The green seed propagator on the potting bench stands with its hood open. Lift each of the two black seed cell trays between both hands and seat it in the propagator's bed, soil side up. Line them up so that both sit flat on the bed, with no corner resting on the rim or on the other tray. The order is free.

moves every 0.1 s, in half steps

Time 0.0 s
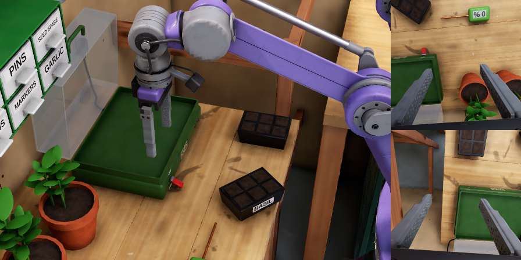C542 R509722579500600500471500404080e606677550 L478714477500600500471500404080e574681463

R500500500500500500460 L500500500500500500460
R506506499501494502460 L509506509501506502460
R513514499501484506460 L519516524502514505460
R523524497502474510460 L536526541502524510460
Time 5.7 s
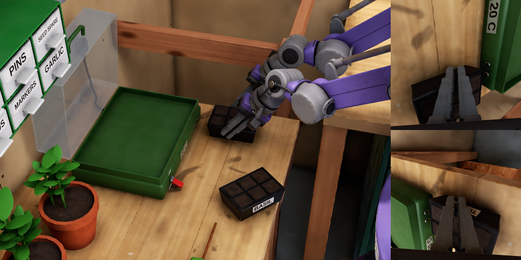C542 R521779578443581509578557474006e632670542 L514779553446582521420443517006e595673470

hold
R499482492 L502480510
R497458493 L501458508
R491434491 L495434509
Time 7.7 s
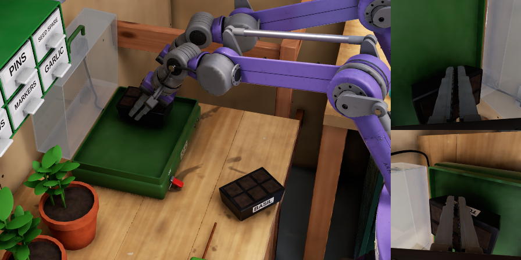C542 R464761577443582510577557471006e597682550 L456761552447582522420443519006e573685481

hold
R499500492 L504502509
R497508493 L504508509
R497516493 L504516509
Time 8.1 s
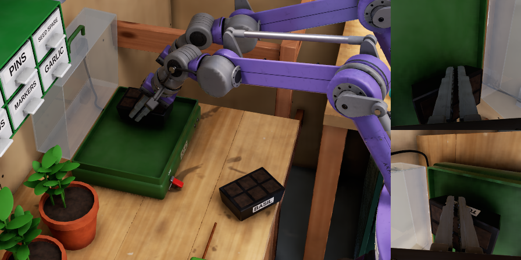C542 R464762577443582510577557471006e597682550 L456762552447582522420443519006e572685481

R497518493 L503518507
R499516492 L503516507
R499512492 L503512507
R499508492 L503508507
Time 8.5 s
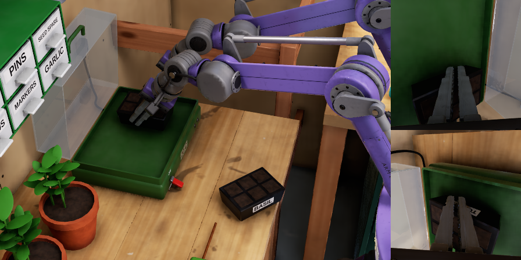C542 R463766577443582510577557471006e596683550 L456766552447582523420443519006e572686481

R500504496 L502504505
R500502500 L503502501
R502500505 L500500496
R503498512 L498498490
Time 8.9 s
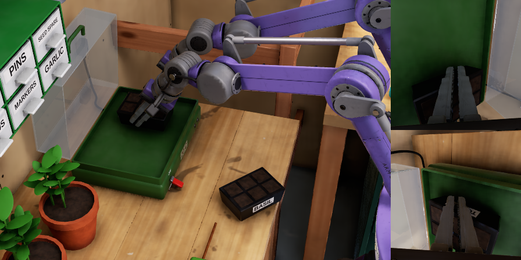C542 R464766577443582510577557471006e596683550 L456766551447582523420443519006e572686481

L496498491
hold
hold
hold
R500466500 L502466499
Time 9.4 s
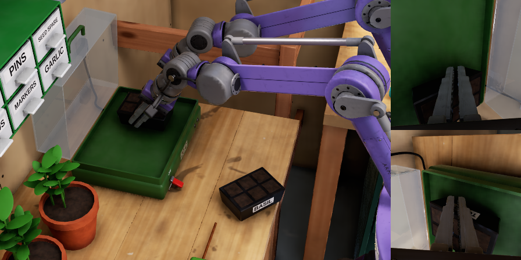C542 R464765578443582510577557471006e596683551 L455766551447582523420443519006e572686481

R503436497 L507436495
R521440478500492500500 L530440474499492498500
R539462459500482500500 L553460452499482498500
R548480446500478500500 L569480439501478497500
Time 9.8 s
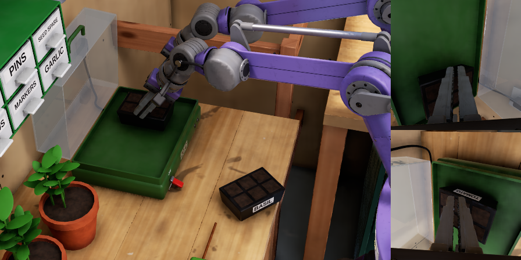C542 R468754574443582506579557476006e603679549 L461754545447582519419444514006e579680476

R552492440500478500500 L576494434501478497500
R553498437500476500500 L576500434498476496500
R551500438500476500500 L576500434498476496500
R552502440500476500500 L577502436500476496500
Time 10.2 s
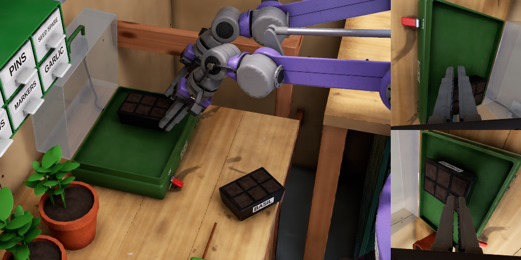C542 R479753560442582496581557491006e614674546 L478753531446583510416445499006e594673466

R553502437500476500500 L578502435500476496500
R552500435500476500500 L578500435498476495500
R552500435499476498500 L578500435499476494500
R552500435499476498500 L579502437500478496500
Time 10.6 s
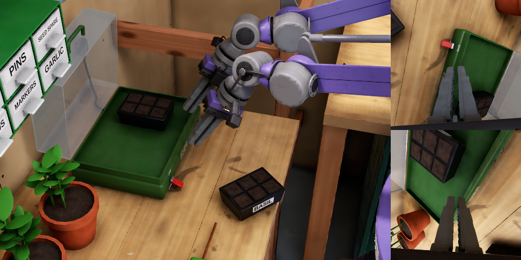C542 R490753548443581487582557504006e625671544 L493753518447585502416448486006e608670456

R554500435500476500500 L579502437500478496500
R553504433498474501500 L579504437500476496500
R553510433497474499500 L580510439499474498500
R552520434499476498500 L576520440499474498500
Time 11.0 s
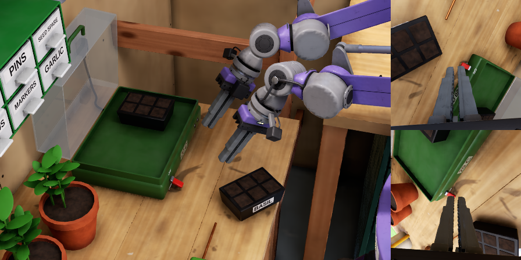C542 R503754532447581475579557521006e634670543 L513754502450586492419450469006e622670445

R551530436500476500500 L575530443499476498500
R545542439500474500500 L572542446500476500500
R540550443499476498500 L567550453500476500500
R531550456499480498500 L550552465499480498500
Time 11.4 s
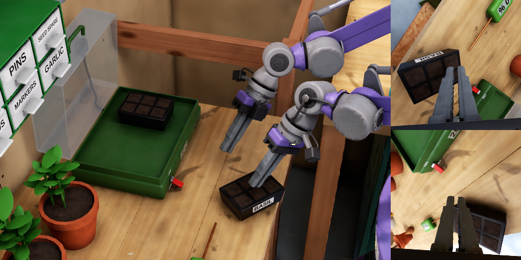C542 R513763518453582466574557535006e636670543 L529763490452586483426450454006e631673436

R519544470500484500500 L533544477499484498500
R511526484500490500500 L517526490
hold
L502500499
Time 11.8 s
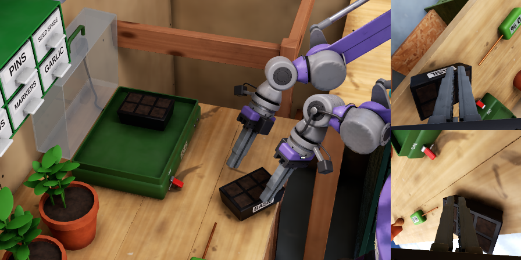C542 R516769514456582463571557541006e634670543 L534769487454586480430450449006e630673435

hold
R500504500 L500504500
R501516497 L498516501
R503528497 L498528501
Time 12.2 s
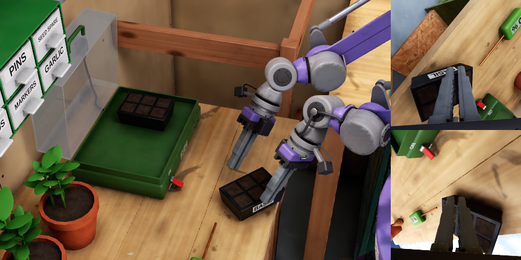C542 R516770513456582463571557540006e633670543 L534771487454586479429450450006e629673436

R503534497 L498534501
R503534497 L499534503
R504528494 L498528505
R506518493 L496518506
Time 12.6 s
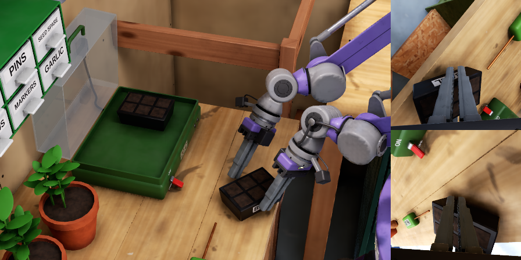C542 R517777512456582463571557540006e628670543 L533778488454586479429450450006e625671440

R506510493 L495510509
R505506491 L495506509
R505502491 L495502509
R505500491 L495500509
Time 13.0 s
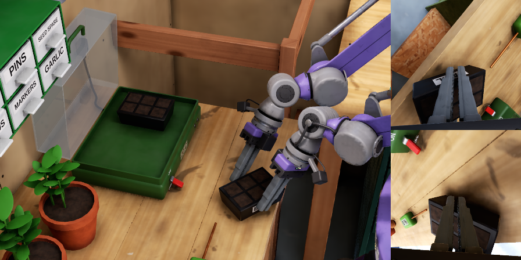C542 R518779511456582463571557540006e628671543 L532779489454586479429450450006e622671443

R506500493
hold
hold
R504482494499500498500 L494482507
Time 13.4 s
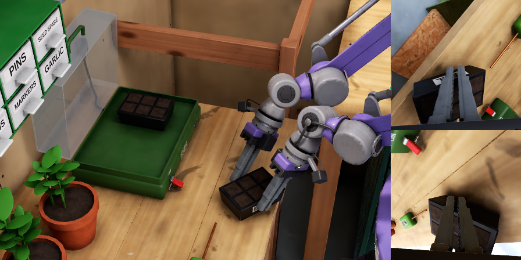C542 R518779511455582464572557540006e628670543 L532779489454586479429450449006e621671443

R503460497499504498500 L491460509501504502500
R498438501497512499500 L480438509501514502500
R490426507498520501500 L464426513501522502500
R472430517498524501500 L446428522503526501500
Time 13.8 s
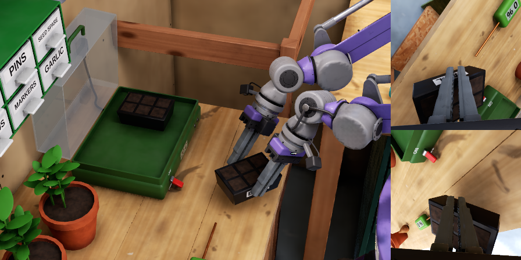C542 R516765513451582469576557532006e637670544 L527766490453586483424450458006e628672438

R456440524497526499500 L426438530503528501500
R441458530497526499500 L411456537501530502500
R433474532498526501500 L405472542501530502500
R429486533498526501500 L403484543501528502500
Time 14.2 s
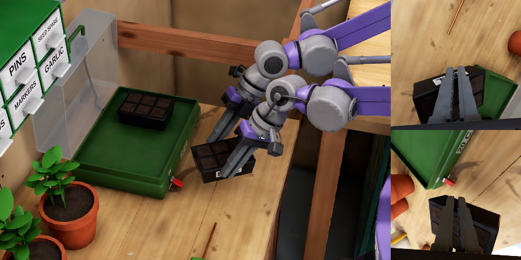C542 R502757522446582479580557516006e634670543 L509758497451587494417451474006e624670446

R431494532499526498500 L403492543503528503500
R429498531500526500500 L404496545503528503500
R429498531498526501500 L404498545501528502500
R430498531498526501500 L405498546501528502500
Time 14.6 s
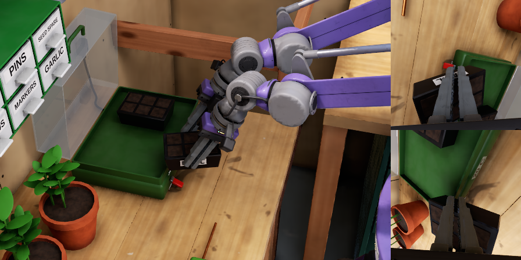C542 R487757530443582490582557499006e621672543 L489757505450587504413451491006e609670456

R430498531498526501500 L406498546503528501500
R430498529498526501500 L407498547503526501500
R430498529498526501500 L407498547503526501500
R429498527498524501500 L409498547503528501500
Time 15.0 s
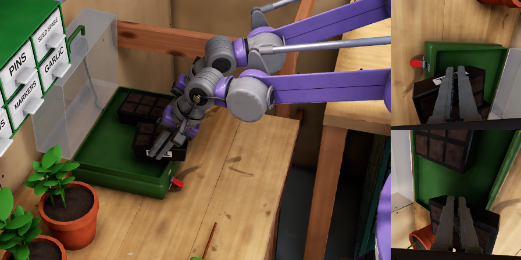C542 R472757539442582502580557483006e609676542 L468758513452587513413451508006e592673464

R429500527500524500500 L409498547503528501500
R431502526500522500500 L414500547503524503500
R434504523498518501500 L423504543502518504500
R448512516 L445512535501510502500
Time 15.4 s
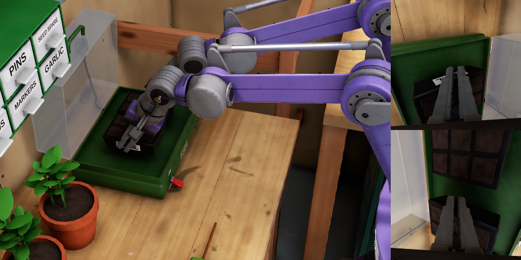C542 R458758545444582510577557471006e595682542 L450759521454587521416451521006e575681470

R465520509 L467520525
R482514499 L486512517
L498502510
hold
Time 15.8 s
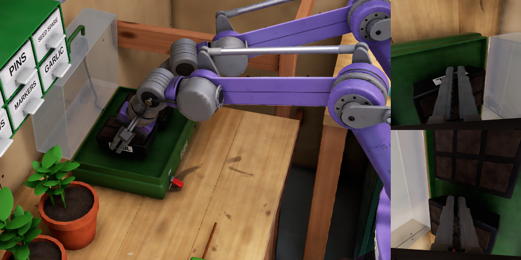C542 R454761547444582510577557471006e591686542 L447761522454586521416450521006e570684472

hold
R499500492 L504500509
R499508492 L504508509
R499516492 L504516509
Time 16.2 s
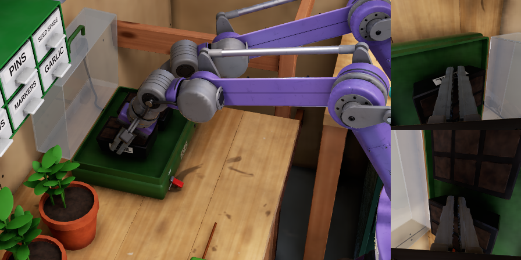C542 R454762547443582510577557471006e591686542 L447763522454586521416450521006e570684472

R499518492 L504518509
R499516492 L504516509
R499512492 L504510509
R499508492 L503506507
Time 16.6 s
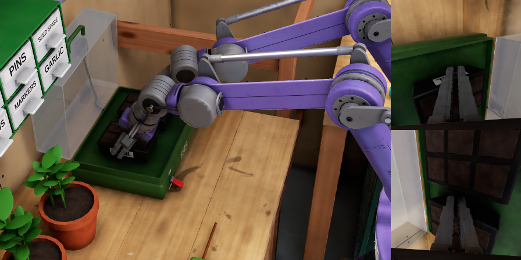C542 R454766547443582510577557471006e590686542 L447766522454586521416450521006e569685472

R500502496 L502504505
R500500500 L501502502
R502500505 L498500496
R502498510 L498496490
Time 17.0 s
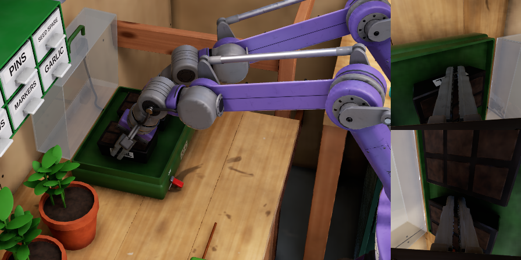C542 R455766548443582510577557471006e590686542 L447766522454586521416450521006e569685472

R502498510 L498496490
hold
hold
hold
R504462498500500500540 L504462498500500500540
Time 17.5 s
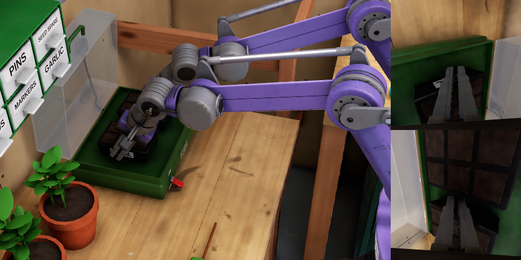C542 R455766549443582510577557471006e590686543 L447766521454586522416450521006e569685472

R514426498500500500540 L513428494500500500540
R545424498500500500540 L540424476500500500540
R576440499501500502540 L564440457500500500540
R593452507501500502540 L573452444500500500540
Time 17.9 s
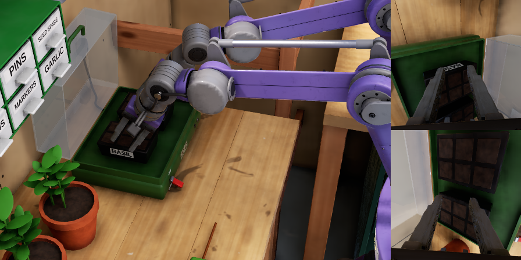C542 R461752548443582510577557471045e602679543 L452753517455586522416450521037e580678467

R598462514500500500529 L574462435500500500536
R599466516 L573466433
R597466512 L573466437
R585468504 L568468450
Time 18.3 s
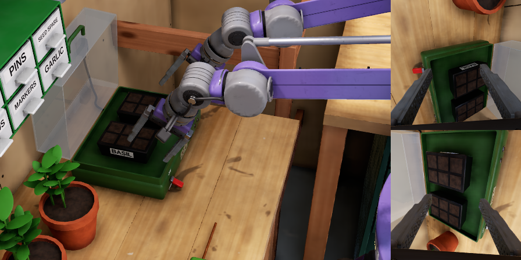C542 R486743551443581510577557471080e624671543 L471743502454586522416450521080e598671460

R566474497 L557474466
R535486495 L532488484
L509498496
hold
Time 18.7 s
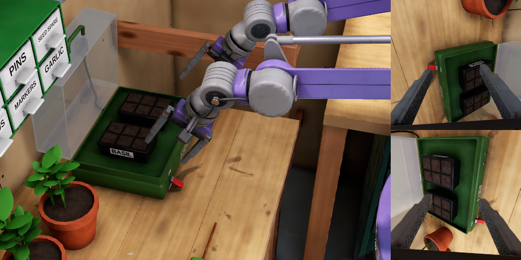C542 R495739551443581510577557471080e633670543 L479739497454586522416450521080e607670458

hold
hold
hold
R500500500
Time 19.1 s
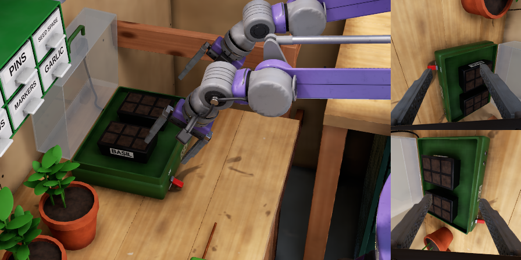C542 R495739551443582510577557471080e633670543 L479739497454586522416450521080e607670458

hold
hold
hold
hold
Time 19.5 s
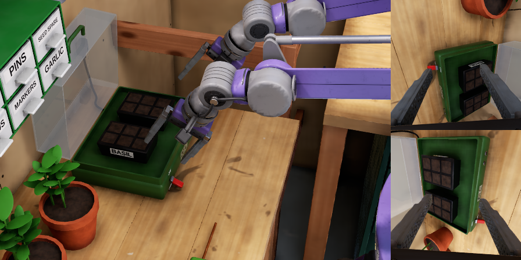C542 R495739551443582510577557471080e633670543 L479740497454586522416450521080e607670458

hold
hold
hold
hold
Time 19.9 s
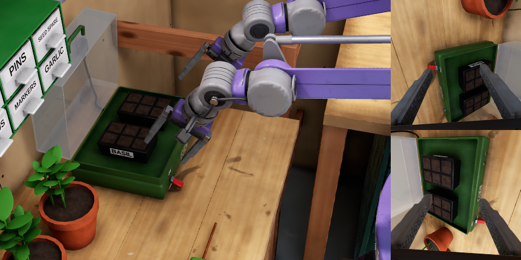C542 R495739551443582510577557471080e633670543 L479740497454586522416450521080e607670458

done
